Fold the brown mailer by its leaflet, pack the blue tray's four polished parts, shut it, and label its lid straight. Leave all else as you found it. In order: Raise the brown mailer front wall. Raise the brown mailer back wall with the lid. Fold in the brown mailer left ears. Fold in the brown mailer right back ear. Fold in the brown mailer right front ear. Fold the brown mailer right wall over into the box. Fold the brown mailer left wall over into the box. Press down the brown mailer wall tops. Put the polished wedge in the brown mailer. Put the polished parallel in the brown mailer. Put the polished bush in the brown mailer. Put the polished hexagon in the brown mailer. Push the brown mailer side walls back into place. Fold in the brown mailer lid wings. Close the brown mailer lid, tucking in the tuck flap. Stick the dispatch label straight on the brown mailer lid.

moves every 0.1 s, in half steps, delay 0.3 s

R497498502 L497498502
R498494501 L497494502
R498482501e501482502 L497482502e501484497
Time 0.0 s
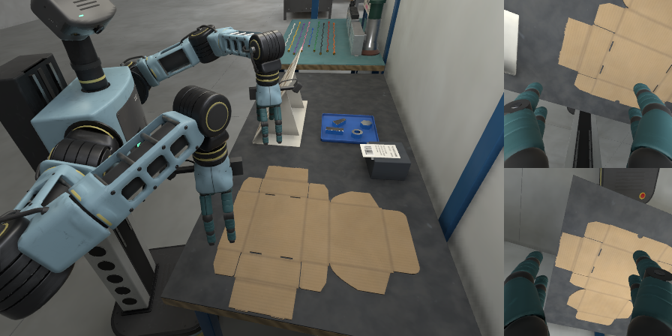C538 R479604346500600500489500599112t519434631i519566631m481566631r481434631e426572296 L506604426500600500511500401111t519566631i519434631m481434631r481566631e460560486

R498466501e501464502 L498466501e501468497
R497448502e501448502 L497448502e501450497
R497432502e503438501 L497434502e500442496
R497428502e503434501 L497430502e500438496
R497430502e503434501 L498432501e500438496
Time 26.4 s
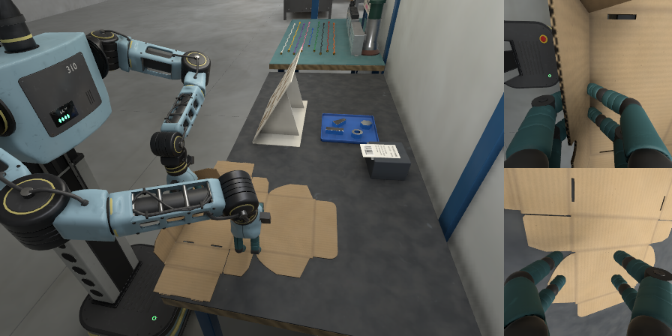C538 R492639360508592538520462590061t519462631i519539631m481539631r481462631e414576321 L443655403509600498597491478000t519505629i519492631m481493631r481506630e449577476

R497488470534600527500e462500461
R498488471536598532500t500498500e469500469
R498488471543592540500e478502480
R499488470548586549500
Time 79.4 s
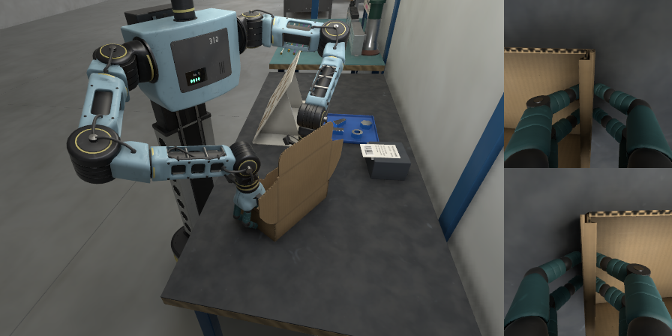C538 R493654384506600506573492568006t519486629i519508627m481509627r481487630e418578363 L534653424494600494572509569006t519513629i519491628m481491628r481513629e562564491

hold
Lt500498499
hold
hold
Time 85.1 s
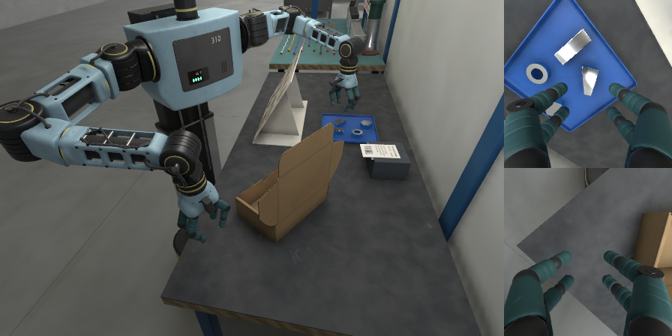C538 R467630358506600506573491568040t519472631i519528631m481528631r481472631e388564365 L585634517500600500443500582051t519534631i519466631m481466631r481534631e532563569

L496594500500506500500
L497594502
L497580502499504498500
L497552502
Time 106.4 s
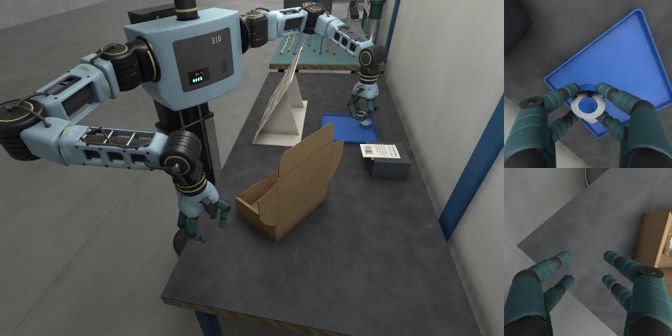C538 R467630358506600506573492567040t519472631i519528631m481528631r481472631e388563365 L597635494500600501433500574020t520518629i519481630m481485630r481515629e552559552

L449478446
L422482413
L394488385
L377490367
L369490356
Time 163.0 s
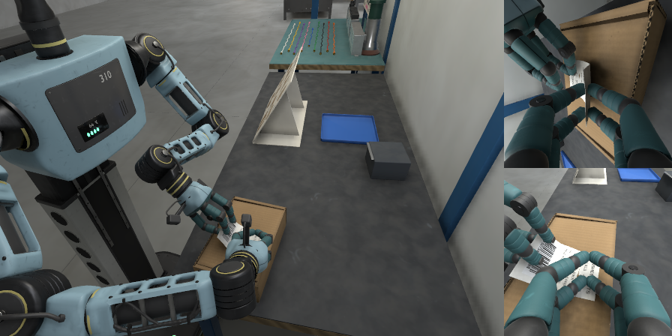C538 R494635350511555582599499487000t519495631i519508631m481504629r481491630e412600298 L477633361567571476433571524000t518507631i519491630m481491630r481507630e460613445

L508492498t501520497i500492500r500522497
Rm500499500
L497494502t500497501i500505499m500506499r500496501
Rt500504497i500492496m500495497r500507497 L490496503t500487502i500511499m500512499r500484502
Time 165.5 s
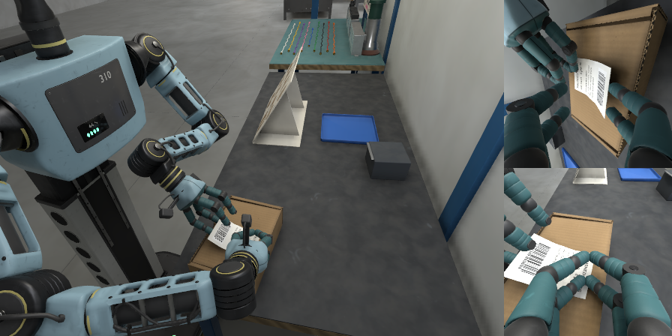C538 R493635350511555582599500487000t519495630i519508630m481503630r481489631e412600298 L474629362567571476434571524051t519534631i519466631m481466631r481534631e461613444

L480502509
L478502510
hold
L491502505
hold
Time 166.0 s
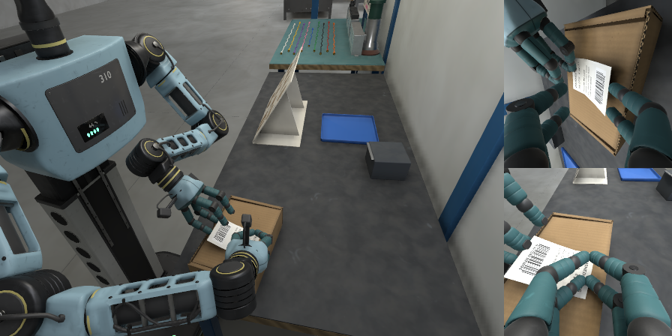C538 R493635350511555582599500487000t519495630i519508630m481503630r481489631e412600298 L472630363567571476433571524051t519534631i519466631m481466631r481534631e460613445

hold
hold
Rr500507499
hold
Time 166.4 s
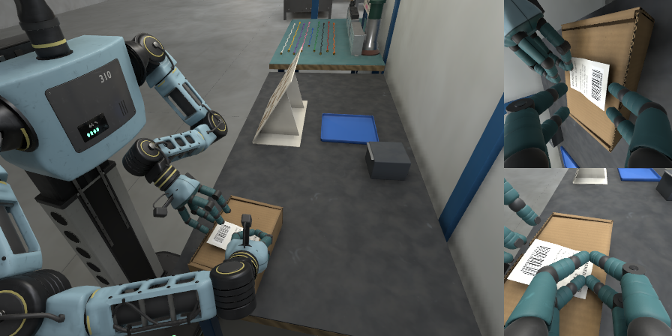C538 R493635350511555582599500487000t519495630i519508630m481503630r481489631e412600298 L470630364567570476434571524051t519534631i519466631m481466631r481534631e459614445

Rr500507498 L500500500
Rt500501499 L498500501
Rt500502499m500496499
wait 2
R496498505499502498500r500507498 L508498518
R492490507499504498500 L519496542
L536494581500502500500e525486589
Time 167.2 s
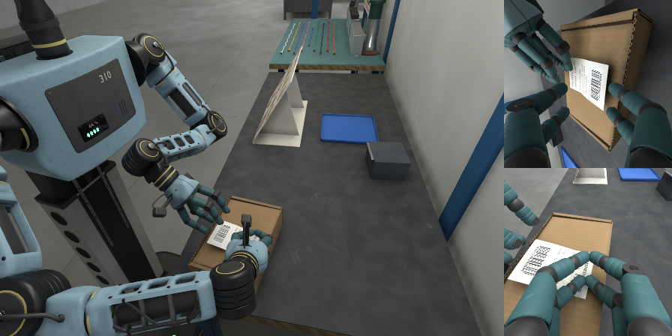C538 R493635350511556582599500487000t519495630i519508630m481503631r481489631e412600298 L470630364567571476434571524051t519534631i519466631m481466631r481534631e459614445

R492496507500502500500m500496498 L550494610500504500500e528472627
R493504504 L566502605e527464629
R496512505t500501499m500496498 L573516581
Rr500505498 L559532545
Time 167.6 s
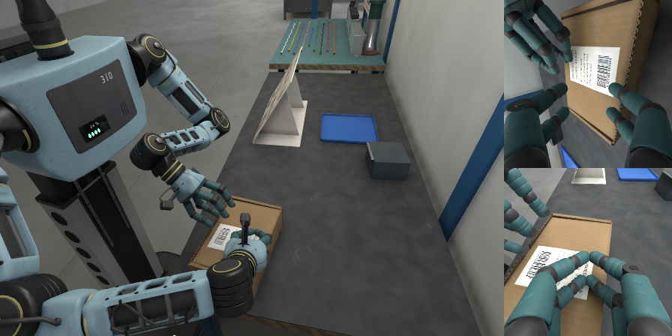C538 R493635350513556582599500485000t519495630i519508630m481503631r481491631e410600297 L473630370566571476433571524051t519534631i519466631m481466631r481534631e460614450

Rm500497498 L539540520
L517534506
hold
hold
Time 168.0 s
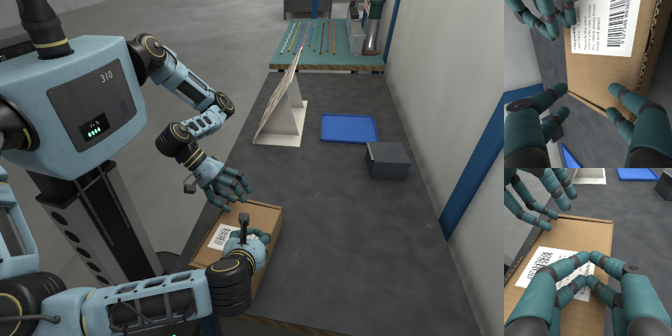C538 R493635351513556582599500485000t519495630i519508630m481503631r481491631e410600297 L483632382566571475434571525051t519534631i519466631m481466631r481534631e464609468

R497506502r500504498 Lt499504500r500504501
R487506510498506501500 Lt499506500r500505501
R476506518498512501500 Lr500506501
R464508529498516501500 Lt500507501r500508501
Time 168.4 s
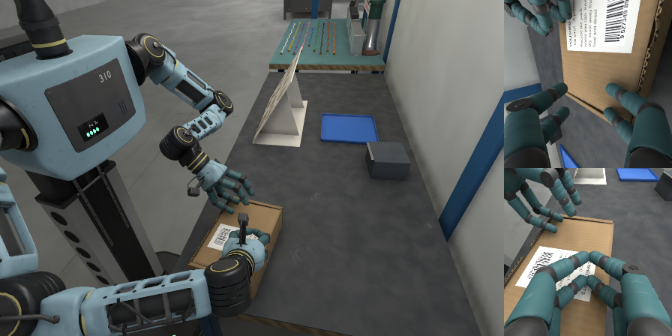C538 R492635351513555582599499485000t519495630i519508630m481504630r481491631e410600297 L484634383566571475434571525047t519530631i519466631m481466631r481530630e463608470

R457508538501520502500 Lt500508501r500509501
R453508543501522502500t500502500m500496499
R451508544501522502500 Lt500509502r500510501
R447508541501520502500i500496499 Lt500510502r500511501
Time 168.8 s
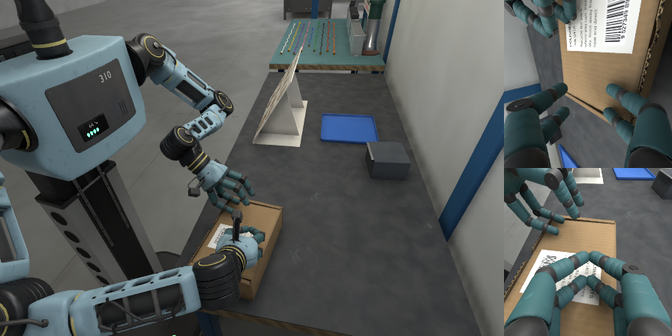C538 R489635353518556581598499479000t519495630i519508630m481504630r481492630e406601296 L484635383566571475433570525048t519530630i519466631m481466631r481530630e463608470

R446506539501516502500t500502499 Lr500512501
R443506534e451494482 Lt500511501r500512501
R441506531m500496498 Lt500511501r500512501
R446506526 Lr500513501
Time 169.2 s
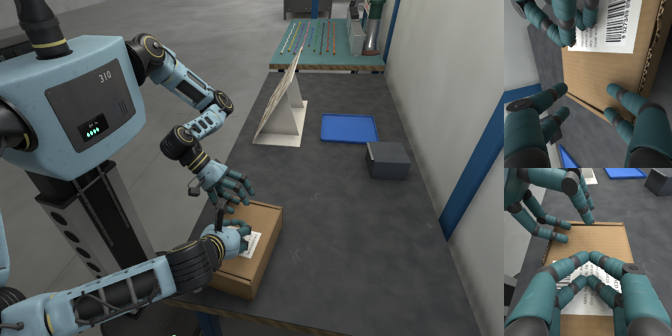C538 R482635359528556578595499467000t519495631i519508631m481505631r481492630e396603293 L484634383566571475433570525048t519531631i519466631m481466631r481531631e463608470

R453506522 Lt500512501
R467506514 Lr500514501
Lt500513501
R490506506 Lr500515501
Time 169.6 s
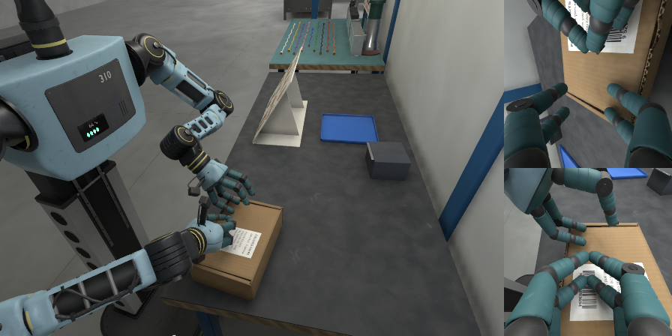C538 R474636364530556577593499464000t519495630i519508631m481505631r481492630e389602290 L484634383566571475433570525049t519532631i519466631m481466631r481531631e463608470

R496504505 L502510503
R497490504 L503494505t500513501
R497472499i500497498r500503499 L511474512t500513501r500515500
R498446476t500498500i500500499m500499499r500499500 L538450536502500503500r500515500
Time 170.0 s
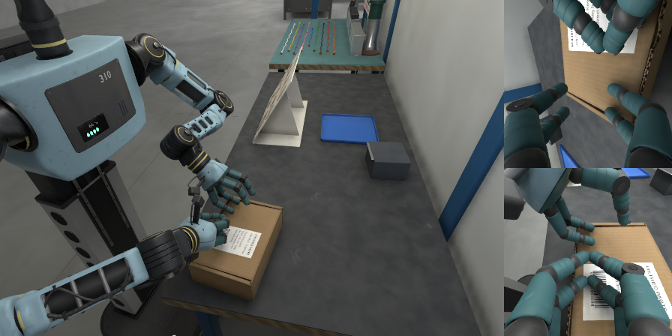C538 R471636365530556577593499464000t519495630i519508631m481506631r481492630e386601289 L485634383566571475434571525050t519532631i519466631m481466631r481532631e463608470

R497424446t500491500i500507500m500508500r500493500 L568432560504500507500r500510499
R495422409t500486501i500511501m500513501r500489501 L598426580505500513500t500498499i500503500m500503500r500497500e530430575
R494428382i500511501m500513501 L610436590506500515500t500490499i500509499m500509499r500485499e525420582
R495438365i500507501m500508501 L600450579505500513500t500494499i500499500m500499500r500491500
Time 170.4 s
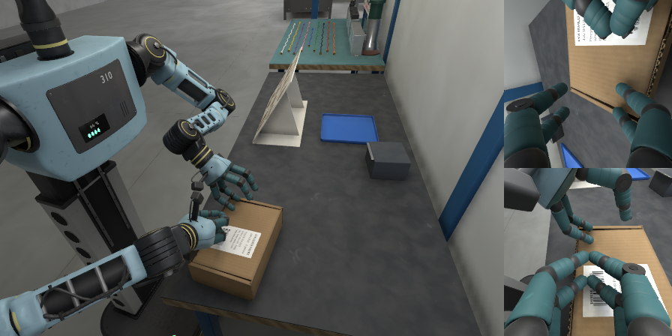C538 R471631363530556577593500464000t519494630i519508630m481506630r481491630e386600288 L488630385565572475433569525061t519544632i519466631m481466631r481545632e464607471

R496444367t500498500i500503500 L578464562504500511500t500499500i500501500m500501500r500498500
R496456390m500501500r500499500 L547478538t500495499i500504499m500504499r500494499
R496466420 L522488520t500496500i500497500m500497500r500497500
R496480452t500501500i500499500 Lr500497500
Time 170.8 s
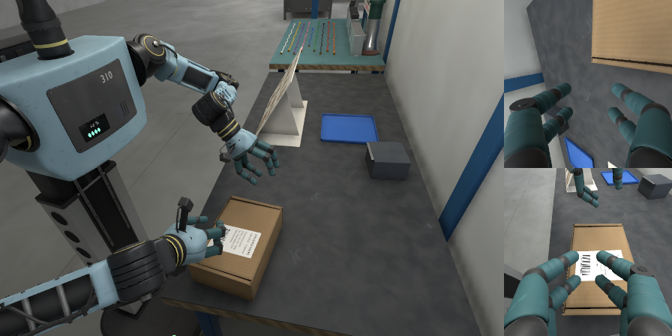C538 R470620345530556577593500464022t519481631i519519631m481518631r481482631e381591282 L504621398559577477428563527051t519538631i519470631m481470631r481536631e468596484

R498490476r500501500
hold
hold
hold
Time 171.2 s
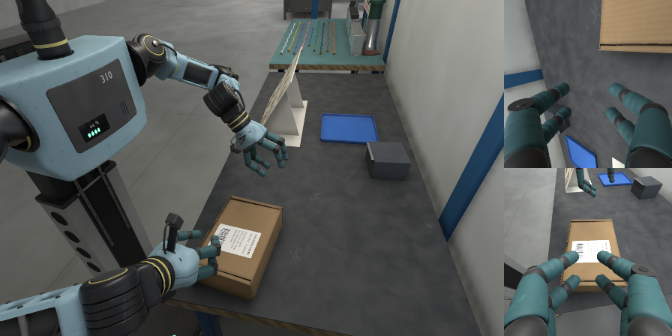C538 R470615332530556577593500465022t519481631i519519631m481518631r481481631e378586279 L508619401557579478426561528050t519534631i519468631m481468631r481534631e469592488

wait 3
R500500500 L497500502
hold
hold
R498500501
hold
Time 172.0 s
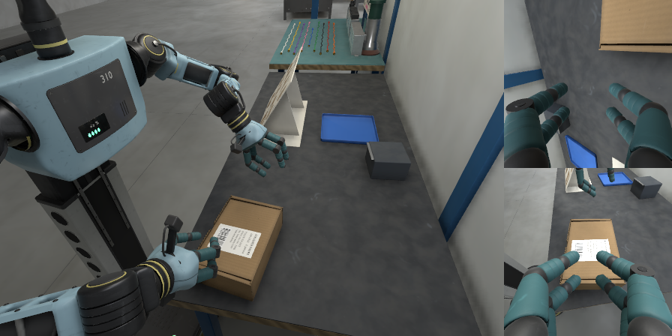C538 R470615332529556577594500465020t519482631i519518631m481518631r481482631e378585279 L508619401557579478426561528051t519534631i519467631m481467631r481534631e469592487

hold
hold
hold
hold
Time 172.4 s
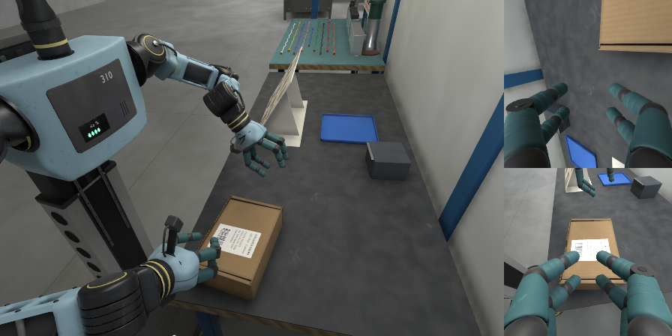C538 R470615331529556577594500465020t519482631i519518631m481518631r481482631e378585279 L508619401557579478426561528051t519534631i519467631m481467631r481534631e469593488

hold
hold
hold
hold
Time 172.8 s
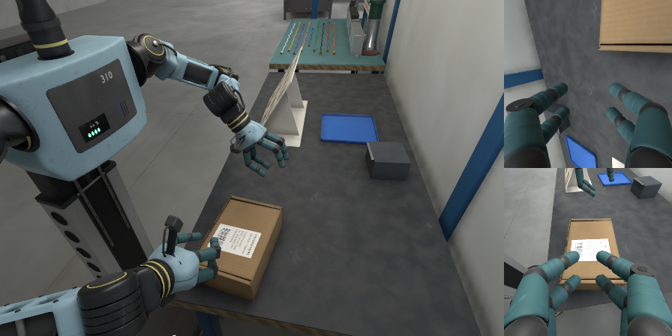C538 R470615331529556577594500465020t519482631i519518631m481518631r481482631e378585279 L508619401557579478426561528051t519534631i519467631m481467631r481534631e469593488

done
